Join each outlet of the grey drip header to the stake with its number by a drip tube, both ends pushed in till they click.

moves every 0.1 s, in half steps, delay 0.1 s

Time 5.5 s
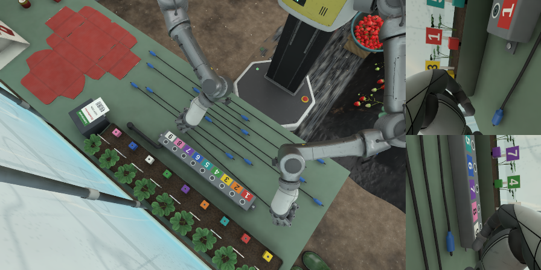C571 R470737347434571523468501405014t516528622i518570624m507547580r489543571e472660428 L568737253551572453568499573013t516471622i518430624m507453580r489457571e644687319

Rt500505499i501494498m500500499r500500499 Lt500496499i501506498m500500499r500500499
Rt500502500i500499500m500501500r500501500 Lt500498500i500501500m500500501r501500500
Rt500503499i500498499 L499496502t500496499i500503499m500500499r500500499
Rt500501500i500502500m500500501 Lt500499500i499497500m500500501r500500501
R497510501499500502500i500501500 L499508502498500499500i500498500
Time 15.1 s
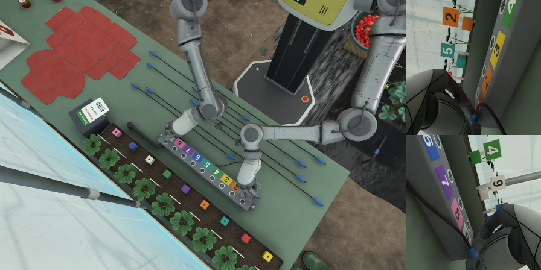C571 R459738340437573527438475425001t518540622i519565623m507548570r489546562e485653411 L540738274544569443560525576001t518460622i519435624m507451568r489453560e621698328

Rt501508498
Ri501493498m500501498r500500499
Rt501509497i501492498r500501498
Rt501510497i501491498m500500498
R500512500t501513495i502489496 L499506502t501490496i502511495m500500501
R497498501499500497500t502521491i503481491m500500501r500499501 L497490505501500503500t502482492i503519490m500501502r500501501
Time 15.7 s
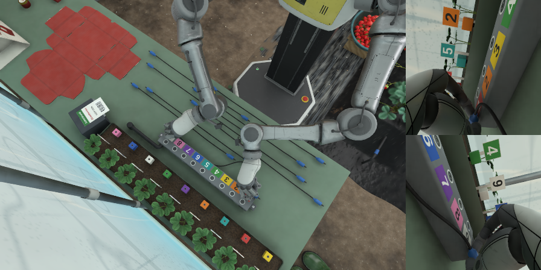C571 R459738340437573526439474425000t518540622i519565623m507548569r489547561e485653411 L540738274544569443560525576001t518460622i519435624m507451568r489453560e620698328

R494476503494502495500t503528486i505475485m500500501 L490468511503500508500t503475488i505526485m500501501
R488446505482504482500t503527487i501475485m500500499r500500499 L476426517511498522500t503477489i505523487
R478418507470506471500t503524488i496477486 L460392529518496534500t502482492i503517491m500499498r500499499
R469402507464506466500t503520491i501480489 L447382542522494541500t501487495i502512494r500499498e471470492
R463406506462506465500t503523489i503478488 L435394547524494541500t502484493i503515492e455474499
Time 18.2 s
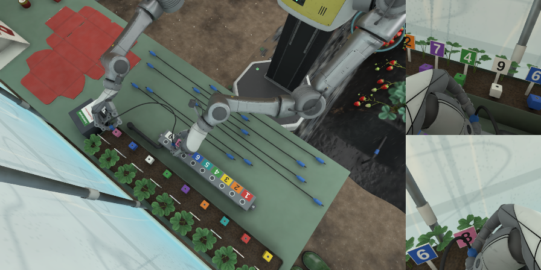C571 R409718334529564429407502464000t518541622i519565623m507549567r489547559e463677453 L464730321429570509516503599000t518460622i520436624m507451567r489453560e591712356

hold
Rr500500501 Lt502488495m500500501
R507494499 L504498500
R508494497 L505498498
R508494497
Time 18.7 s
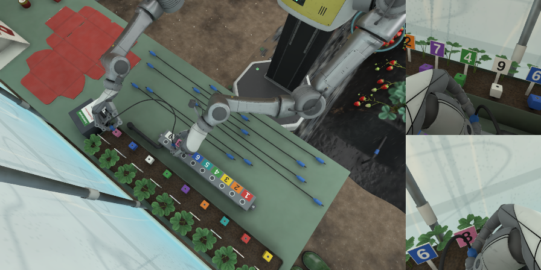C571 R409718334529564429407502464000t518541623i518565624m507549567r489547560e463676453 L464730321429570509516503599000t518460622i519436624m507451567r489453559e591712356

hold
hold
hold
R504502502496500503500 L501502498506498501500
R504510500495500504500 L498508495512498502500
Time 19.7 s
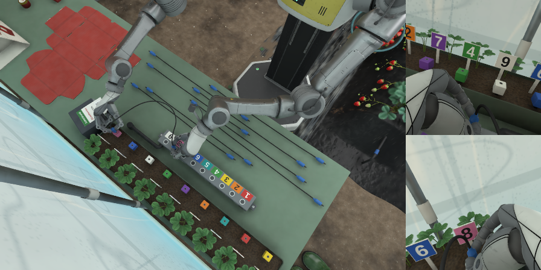C571 R409722333528563428407499463000t518541623i519565624m507548568r489547560e465681452 L464733320428569512515498599001t518460622i519436624m507451567r489453559e590712357

R504514502t503516493i502484492 L503514499r500500501
Rt504519492i503482490 Lt502485494i502514493
R503510499t504521491i504479489 L501510498t503483493i503516492
Rt504524489i503477487 Lt503480491i503518490
Rt504526488i501475485 Lt504478490i503521489
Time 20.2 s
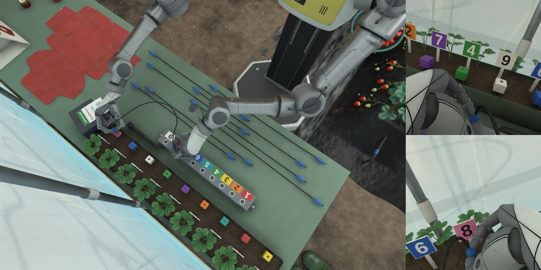C571 R409722333527563428407499464000t518541622i519564623m507548568r489547560e466682451 L464734320428569512515498599000t518460621i523436624m507451567r489453560e590712358

Rt505528486i505475485 Lt504475489i501523486
Rt505528486 Lt504474488i501524485
Rt505528486 Lt505474487i504523486
Lt505474487
hold
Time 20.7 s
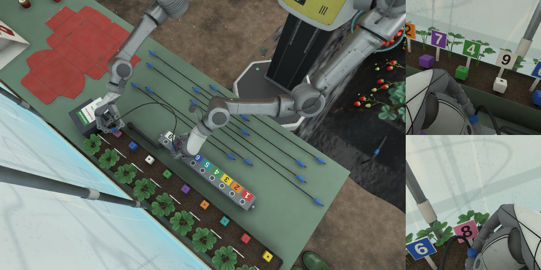C571 R409723333528563428407499463000t518540622i519564623m507548568r489547560e466682451 L464734320428569512515498599000t518460622i519436623m507451567r489453560e590712357

hold
hold
R502508501504500497500t506532483i506472482 L501504498503500499500t506470484i506527483
R502508501505500494500t506536479i507469477 Lt506465480i507530479
R503512499505500494500t507537478i508468476 L501510498503500499500t506465479i507531478
R503520499t507537478 L503514499t506464479
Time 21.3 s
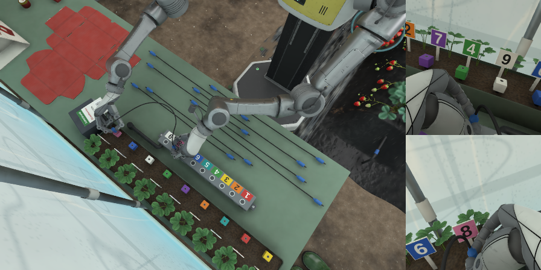C571 R409723333530564429407502464000t518541622i519564623m507548568r489547560e466681449 L464735320428568513515496599000t518460621i519436623m507451567r489453560e590712357

R502526501t507537478 L504520497t506465480
R501530503t507536479 L504526497t506465480
R501534503t505536478i508467477 L502530496t506465480
R501538503t505536478 L500532496t505466480i507533476
Rt505536479 Lt505466480i507533476
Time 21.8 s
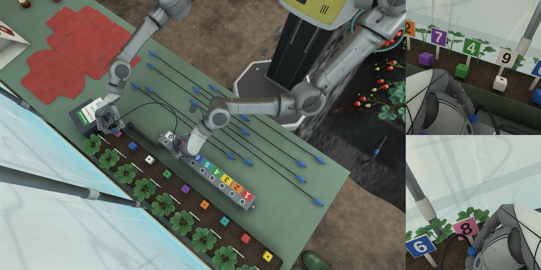C571 R410725333529564429407502463000t518542621i519565622m507548568r489547560e468683447 L464736320428568513515497599000t518459621i519436623m507451567r489453560e589712358

R499530502t505535479 L502524496t504466480
Rt505535480 Lt504466481
Rt505535480 Lt504466481
Rt505535480 Lt504466481
Rt505536480 Lt504466481
Rt505536480 Lt504466481
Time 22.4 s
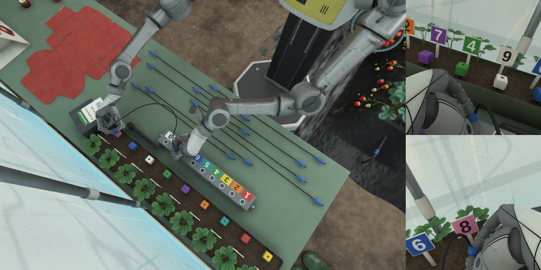C571 R410725333530564429407502463000t518542621i519565622m507548568r489547560e468683447 L464736320428568514515497599000t518459621i519435623m507451567r489453560e589712358

Rt505536479 Lt504467481
Rt505535479 Lt504467481
R499524502t503528486i505473485 L503520495t503474487i505527484
R503512504502500501500t501510496i502490496 L504510497t501491497i501510496
R504500505500500500500t500500501i500500501 L506500501500500500500t500500501i500500501
R504498505t500499500i499501500 L506498501501500503500t500501500i500499500
R504496509i499501500 L510496503i500499500
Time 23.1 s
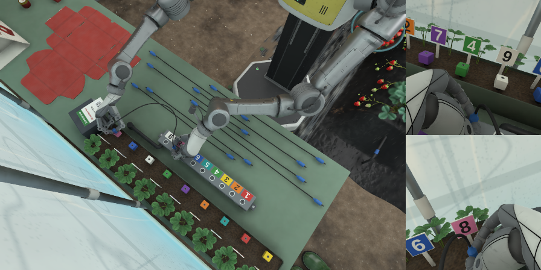C571 R409725333529564429407502464001t518540622i519566623m507548568r489547560e467682450 L464736320428568514515497599001t518460622i519434623m507451567r489453560e591713358

R502484526t500500499i500501499 L526484502t500500499i500499499e521504486
R502470548503498504500t500498499i500503499 L546468503497500496500t500502499i500497499e534502473
R509460565515494515500t500497500i500503500m500500501 L558450510491506482500t500504500i500497500m500500501e537476445
R520460575530490525500t499494500i499503501m500499506r500498505 L562442516484510465500t499505501i499498501m500501506r500502505e523454433
R523468573540486532500t499495501i499501502r500497507 L559444517481514454500t499505501r500501505e503444441
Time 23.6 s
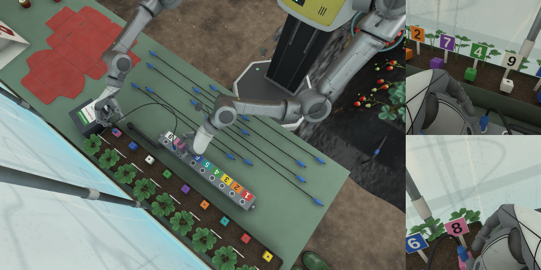C571 R410720344526571434408499461005t518537621i519570622m507548569r489547560e458670465 L474729321434574512517499599006t517464621i519431623m507451568r489453561e599710348

R524478567546484533500t499496501i499499501m500500507r500497507 L552452518481514450500m500500506r500501506e487442455
R522486563548484534500m500500506r500499505 L552458513480514447500m500500506r500501505
R519494564547486536500m500500505r500499504 L554466508478516446500m500501505r500501505
R517500563547486536500t500499500 L559476499478516446500m500501504r500501504
R515504562549486536500m500500502 L561488491479514449500
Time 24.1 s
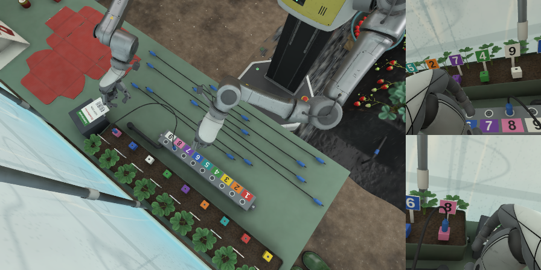C571 R414718363506595470415489448009t517533622i518569623m507547579r489543570e455648473 L489720323474596500531508595010t517468622i518431624m507453578r489456570e597697338

R512510560549486536500r500500501 L558504483479514449500e491456478
R510516559547486536500 L557514477478514446500e490458479
R511524557548486534500 L553522476478514446500e489466487
R510530555550486535500 L550528477479514449500e488476494
R510534550549486536500 L547536479479514449500e487482500
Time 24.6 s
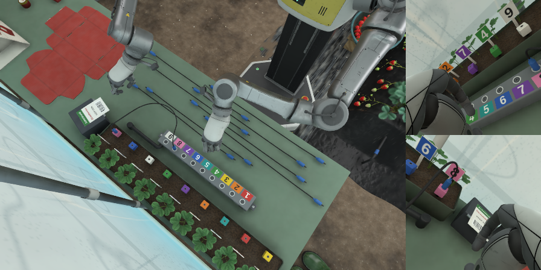C571 R415723380477597510426489433010t517532622i518569623m507547580r489543571e455641472 L506723317519596481547509588010t517468622i518431624m507453580r489456571e595688334

R512540547547486536500 L545542483479514449500e482488504
R511546544547486536500 L542550488478512451500e479496510
R511552540543486534500 L538554492481512454500
R509546531532490525500 L530548495487510469500
R506534523518496514500 L522536496493504483500
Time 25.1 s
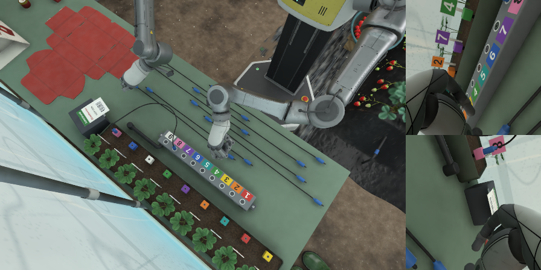C571 R416735393447575540438498422010t517532622i518569623m507547580r489543571e456644464 L518735312554574460559501581010t517468622i518431624m507453580r489456571e592688335

R505518512 L514520498
hold
hold
hold
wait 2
R500498500 L504500502
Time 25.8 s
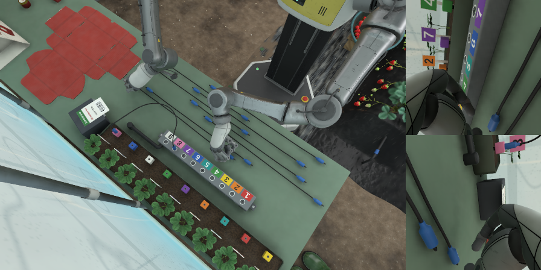C571 R416738396444571543439500421010t517532622i518569623m507547580r489543571e456646462 L520739312557571458560500580010t517468622i518431624m507453580r489456571e593689336

hold
R502500501
hold
hold
R504508500 L502510501500502500500
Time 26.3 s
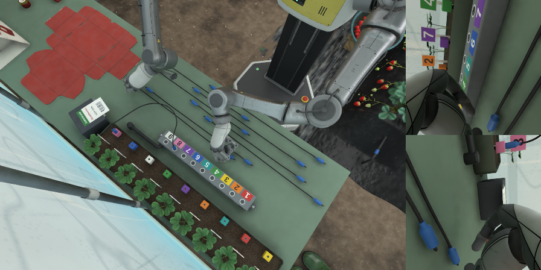C571 R416739396444571543439500421010t517532622i518569623m507547580r489543571e456646462 L520739312557571458560500580010t517468622i518431624m507453580r489456571e593689336

R504520500 L500522500
R504526500 L502528501
R504524500 L502524501
R504518502 L503520499
R502514501 L503516499
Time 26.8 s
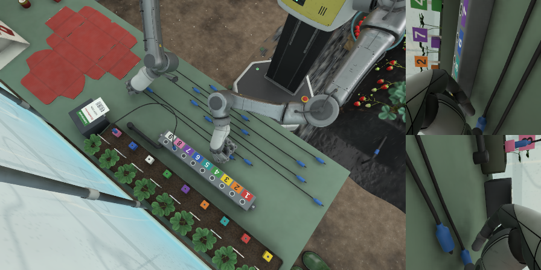C571 R416745396444571543439500421010t517532622i518569623m507547580r489543571e457650460 L519745312556571457560500580010t517468622i518431624m507453580r489456571e593692338

R502510501 L504512502
R503508499 L504508502
hold
R504502500502498501500i500501501
L503504499
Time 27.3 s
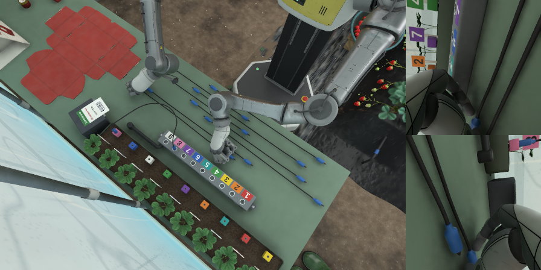C571 R416747396444571543439499421010t517532622i518569623m507547580r489543571e457652460 L519747312556571457560500580010t517468622i518430623m507453580r489456571e592693338

hold
Rt500502500i500499500 Lt500499501i500501501
R502500501t501505500i501495500 L504502502t501496501i501504501
L504500502
Rt501505500 Lt501494500i501505500
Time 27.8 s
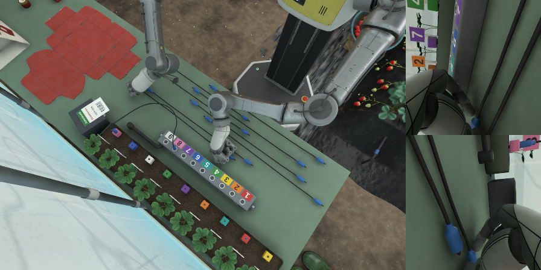C571 R416747395443570543439499421005t517536622i518568624m507547580r489543571e457652460 L519747312556571457560501580006t517465623i518431624m507453580r489456571e592693338

Rt501505500i501495500 L504502500t501494500i501506500
Rt501505500i501495500 Lt501494500i501506500
Rt501505500i501494500 Lt500499499i500503499
Rt500502499i500497498 Lt500497498i500504498r500500499
Rt500504498i501494497m500500498r500501498 L504504500t500494497i501507496m500500497r500500497
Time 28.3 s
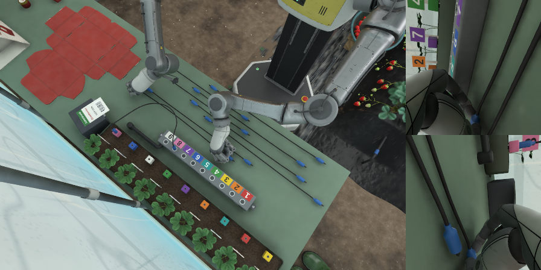C571 R416746395443570543439499421000t518540623i518566625m507547580r489543571e457651460 L519747312556571457560501580001t518461622i518434624m507453580r489456571e592693338

Rt501507496i502491495m500500496r500500497 Lt501491497i502509496
R504500502t501507497r500500497 Lt501492497m500500496r500500497
R504490502t500507498m500500497r500500497 L504492502t500492498m500500497r500500497
R506478501t500507498i501492497m500500497r500500497 L503480504t500493498m500500497r500500497e496486495
R507464499t500506498i501493498m500500497r500500497e497490510 L500466504t501494498i501507497m500500497r500499497
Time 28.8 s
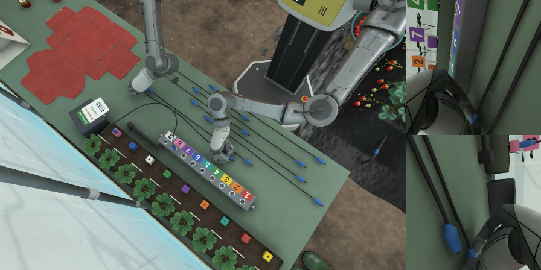C571 R416745395444570543439500421000t518540622i519565623m507547575r489544567e457650460 L519745312556571457560500580000t518460622i519435624m507453574r489456566e593692338

R508458497t500504499i500496499m500500497r500501497e498488508 L498460504t500496499i500504499m500500497r500499497
R507472499t500503499i501497499m500500497r500501497e499492502 L501470503t500497499i500503499m500500497r500499497
R503486499t500503499m500501498r500501498e500496496 Lm500499499r500499499
Rt500503499r500501500e502502492 L502500501i501504498
Rt500503499m500500501 Lr500500501
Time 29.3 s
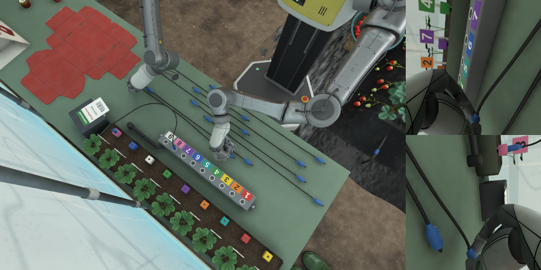C571 R417739395444570543439500421001t518540622i519566624m507548571r489545563e456647462 L519740312556571457560500580001t518460622i518435624m507452571r489454563e592689336

hold
hold
R511482492 L507488495
R520464479497502501500 L512476486499500502500
R537448458494502503500 L521464473495500504500
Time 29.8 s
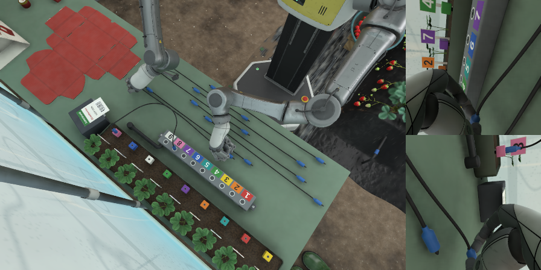C571 R418736393444571543439499421001t518540622i519566624m507547572r489545564e457646461 L519738311556571457560500580001t518460622i519435624m507452571r489455564e593688335

R551444441493500505500 L531460462492500507500
R560448427490500506500t500504499 L536464453491500509500
R565462423490502506500t500503499 L537472450491500509500
R565474421489502508500 L539480446492500507500e542486472
R567484418489500508500 L539486446492500507500e543486473
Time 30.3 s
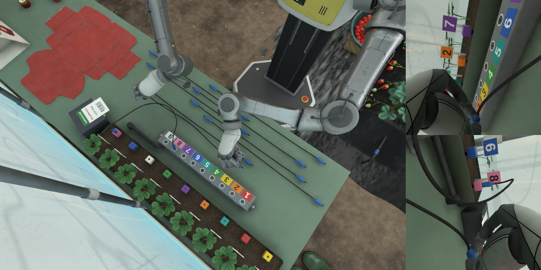C571 R433725374440571537438489422001t518540622i519566624m507547572r489545564e461643447 L527729299551571452560511579001t518460622i519435624m507452571r489455564e604685327

R567494418490500506500 L540490444489500508500e543490477
R567502418490502506500 L540494444489500508500e546494481
R568510420489502508500 L540500444491500509500e542498484
R569520423490500506500e557532415 L537508445491500509500e540500487
R565532426493498505500e565522414 L535518446493500505500
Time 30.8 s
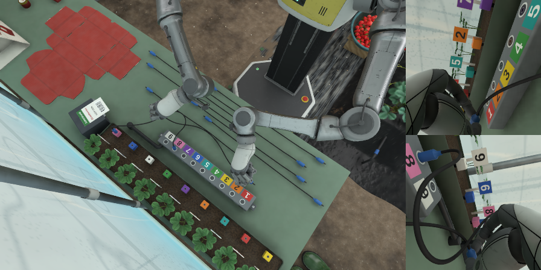C571 R450727351437571532438479424001t518540622i519566624m507547572r489545564e472650426 L537729283545571446559522578001t518460622i519435624m507452571r489455564e617683321

R560538432e575518412 L529526452496500503500
R545532451497500501500t500505499i500495498m500500499e560518436 L519524467
R526520471497500501500t500506498i500494497r500500499 L511516483499500502500
R510516489t501506498i501493497m500501498r500501498 L503516495
R501518498t500504498i501495498e515512488 L498516499
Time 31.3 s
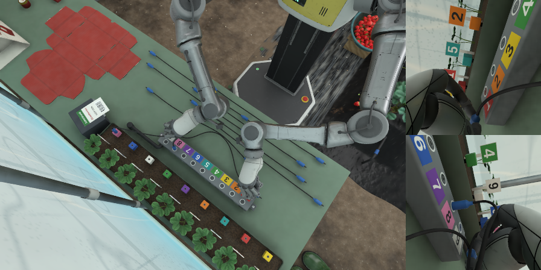C571 R460735339435570530439476425000t518540622i518565624m507548571r489546563e484654412 L541735274544571445559524577001t518460622i519435624m507452571r489455564e621684321

R497518501r500499500e516504486 L496516500
R496514498m500499501r500499501 L498514499
R498510499t500504499m500499502r500499502 L500512500
R500510500 L499512502t500496499m500500501
Rt500505499 Lt500495499i500505499
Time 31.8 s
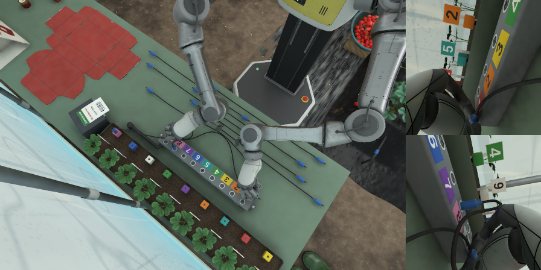C571 R459738339435570530439475425000t518540622i518565624m507547572r489545564e487654410 L541738274544570444558525577001t518460622i519434623m507452571r489455564e619686322

Ri501494498m500500499r500500499 Lt501494498m500500499r500500499
R500506500t500506498m500501498r500501498 L500508500t500494498i501507498m500500497r500499498
Rt500507498i501492497m500501497r500501498 Lt500493498
R500504500t501508498i502491497r500501498 Lt500492497i501508497m500500498r500499498
R502498501t501508498 Lt500492497
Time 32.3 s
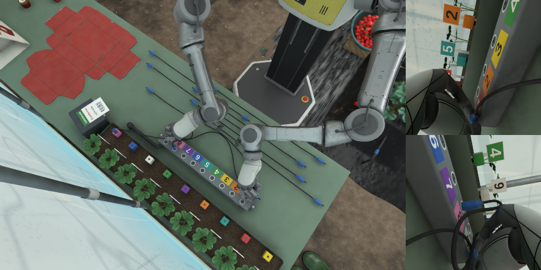C571 R459738339435570529439475425000t518540622i518565624m507548569r489546562e487655410 L541738274544570444558525577000t518460622i518435623m507452569r489454561e619686322

R502490501500500500500t501508497m500500499 Lt500492498m500499499
R503492504500496500500t501508497 Lt500492498
R503496506501494498500t501507498i501492497
R502504505t500504499i500494498
R497510501i500495498m500500502r500500501
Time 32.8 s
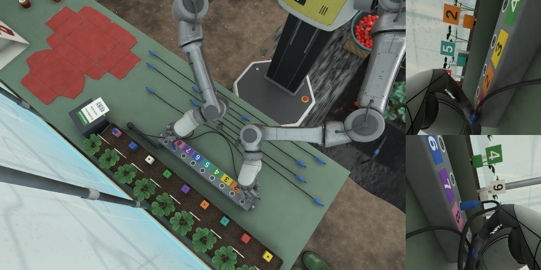C571 R459738339435571528441476423001t518540623i519566624m507548568r489546561e485653411 L541738274544570444558525577001t518460622i519435623m507451568r489453561e619686322

R496514498m500499503r500499502
R498516499i501495498
R498518499t501506498i501494498
Rt501507498i501493498m500501499
Rm500501498r500501499
